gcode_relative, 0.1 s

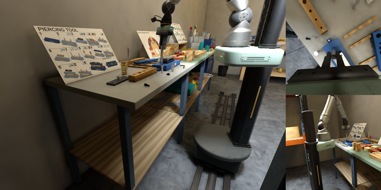R 489 89 961, 13 11 -98, 66 -75 0, 17. Base. Camera 429 1035 1020, 18 -91 -38, -98 -19 -3

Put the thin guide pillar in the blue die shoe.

G91 G1 X-0.3 Y-0.2 Z-5.1 A0.0 B0.0 C0.0 S0.0
